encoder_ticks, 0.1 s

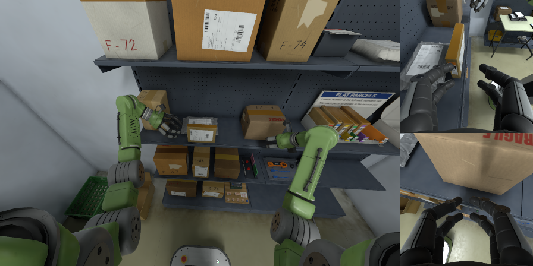R joints 27 -12 75 62 64 -116 95, 592 -339 1114, 60 17 -78, 27 -96 0, 12, tips 18 -14 146, 18 14 146, -18 14 147, -18 -14 147. L joints 16 29 41 47 128 -157 83, 611 148 1159, 4 -81 -59, -100 -5 0, 46, tips 18 31 147, 18 -31 146, -18 -31 146, -18 31 146. Torso joints 787. Base. Head 3 45. Camera 116 5 1636, 70 4 -71, 6 -100 0
2358,1917,2898,2757,2775,728,3125,12,18,-14,146,18,14,146,-18,14,147,-18,-14,147,2234,2379,2518,2581,3507,266,2996,46,18,31,147,18,-31,146,-18,-31,146,-18,31,146,787,0,0,2048,2085,2559

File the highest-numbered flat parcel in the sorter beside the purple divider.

2359,1916,2899,2757,2777,727,3125,12,18,-14,146,18,13,146,-18,14,147,-18,-14,147,2194,2511,2452,2507,3435,253,2969,46,18,31,147,18,-31,146,-18,-31,146,-18,31,146,786,0,0,2048,2085,2559
